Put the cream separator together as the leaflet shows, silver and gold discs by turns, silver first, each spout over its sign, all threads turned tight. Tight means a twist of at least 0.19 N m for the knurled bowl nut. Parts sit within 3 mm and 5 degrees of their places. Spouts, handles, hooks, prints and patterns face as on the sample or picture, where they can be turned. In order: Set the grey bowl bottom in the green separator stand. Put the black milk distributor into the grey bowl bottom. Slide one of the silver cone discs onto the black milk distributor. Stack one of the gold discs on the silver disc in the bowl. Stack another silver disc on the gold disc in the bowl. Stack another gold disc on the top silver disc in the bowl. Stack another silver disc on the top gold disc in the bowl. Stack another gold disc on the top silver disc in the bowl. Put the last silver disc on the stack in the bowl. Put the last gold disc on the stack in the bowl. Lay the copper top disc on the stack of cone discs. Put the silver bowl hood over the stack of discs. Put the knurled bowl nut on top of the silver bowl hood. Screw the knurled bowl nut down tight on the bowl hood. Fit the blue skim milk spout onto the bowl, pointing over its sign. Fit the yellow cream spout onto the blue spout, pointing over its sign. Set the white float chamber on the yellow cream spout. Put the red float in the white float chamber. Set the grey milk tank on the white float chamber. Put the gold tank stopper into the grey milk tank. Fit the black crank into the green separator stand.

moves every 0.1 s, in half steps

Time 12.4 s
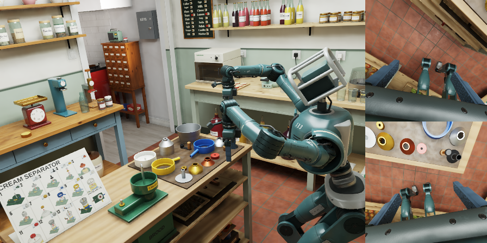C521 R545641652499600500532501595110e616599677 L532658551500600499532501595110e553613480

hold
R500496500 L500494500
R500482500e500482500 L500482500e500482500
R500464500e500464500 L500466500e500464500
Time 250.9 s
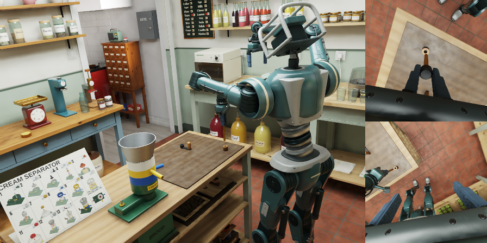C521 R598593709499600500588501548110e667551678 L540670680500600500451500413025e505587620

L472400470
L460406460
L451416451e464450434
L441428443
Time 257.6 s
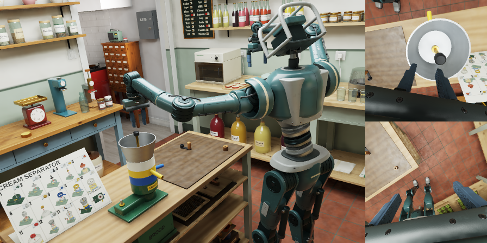C521 R598593709499600500588501548110e667551678 L432624581500600499409500458041e485593533

L505506514500536500500
L505508514500536500500
L505510514500536500500
L505512516500532500500
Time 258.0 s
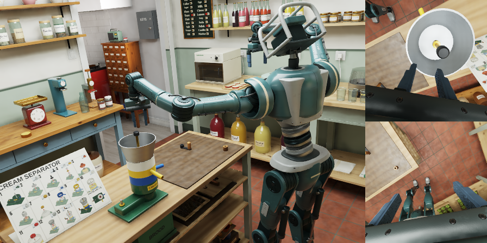C521 R598593709499600500588501548110e667551678 L433626584500600499401500485041e484593534

L505518516500526500500
L505526514500516500500
L504528508
L502518502
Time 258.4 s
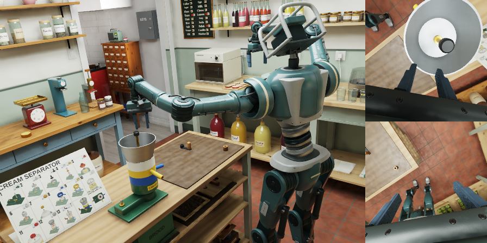C521 R598593709499600500588501548110e667551678 L434631587500600499400500498041e484594534

L500506500
hold
hold
hold
B499502495
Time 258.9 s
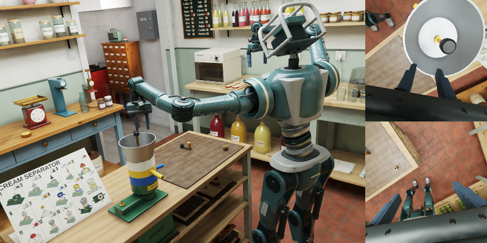C521 R598593709499600500588501548110e667551678 L434632587500600499400500497041e484594534

B498506485
B497510474
B495514463
B494518454
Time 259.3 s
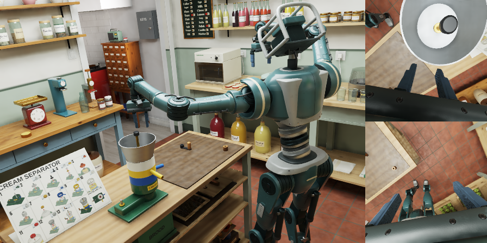C521 R604593706499600500591501542110e671551671 L433632597500600499400500504041e479594540

B493522445
B493525438
L500502500 B492527432
B491528427
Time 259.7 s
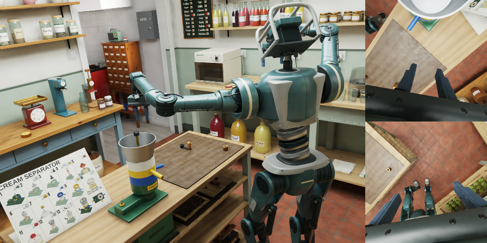C521 R620593698499600501597501525110e679551651 L431632622500600499403500523041e466594558

B491530423
B491531421
B491531420
B491531421
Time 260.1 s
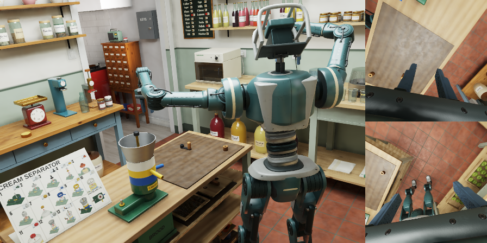C521 R637593683499600501600501501110e684551624 L436632654500600499411500545041e455594584

B491530424
B492528429
B492526434
B493523440
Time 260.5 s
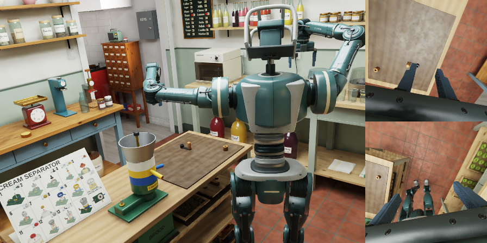C521 R650593667499600501598501479110e682551599 L447632682499600499423500563041e450594609

B494520448
B495517457
B495513467
B496508477
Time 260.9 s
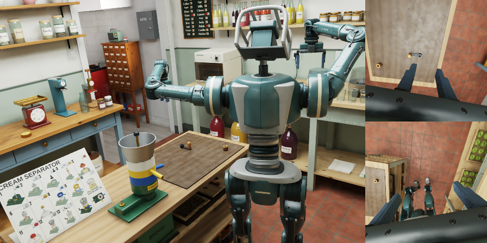C521 R655593656500600501594501467110e678551584 L456632697499600499431500573041e450594625

B498504488
hold
hold
hold
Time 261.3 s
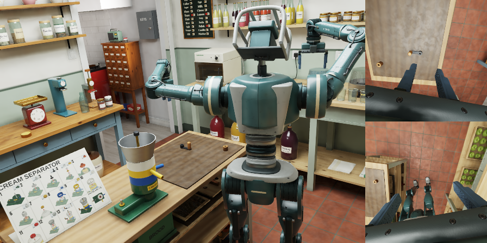C521 R657593653500600501593501464110e678551581 L458632700499600499434500575041e450594628

hold
hold
hold
L504516502500502500500
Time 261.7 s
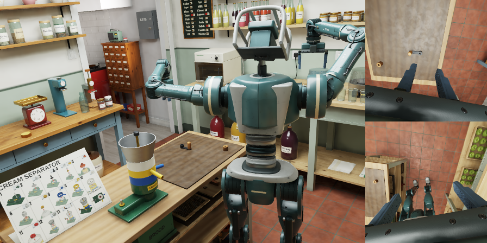C521 R657593653500600501593501464110e678551581 L458632700499600500434500575041e450594628

L510532505500506500500
L516550505500516500500
L520562507500526500500
L524570509500532500500
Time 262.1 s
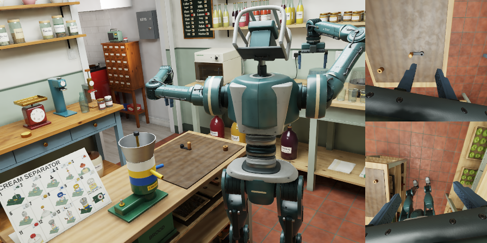C521 R657593653500600501593501464110e678551581 L462644701499600499445500584041e450596628

L524574509500534500500
L524576509502534500500
L524576509502536500500
L524576509500536500500
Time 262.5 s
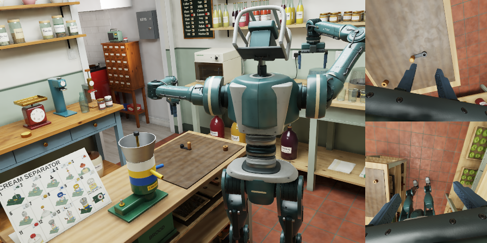C521 R657593653500600501593501464110e678551581 L467661703499600500469500595041e451596630

L522578509500534498500
L520578507500534498500
Re500500500 L518578505500536500500e513516521
L514578505502536500500
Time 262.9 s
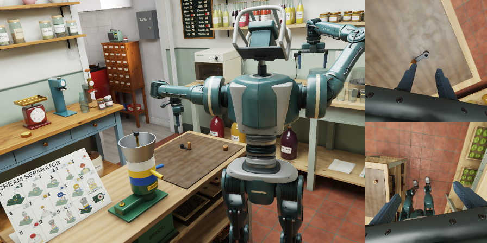C521 R657593653500600501593501464110e678551581 L471678704499600499496501600041e454598635

L512580505502534500500
L512578505500534500500
L508580502500534500500
L506574502500532498500
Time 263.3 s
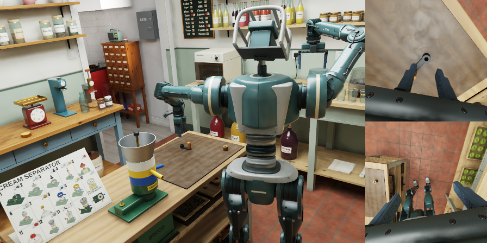C521 R657593653500600501593501464110e678551581 L473693705499600500518500598041e459602641

L504566502500528500500
L502550502502516500500
L500536500
L500518500
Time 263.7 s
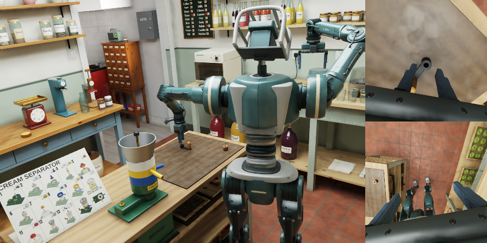C521 R657593653500600501593501464110e678551581 L474705705500600500531500595041e463606645

L500504500500500500500
L500500500
hold
L500502500
L500514500500498500500
L500528500
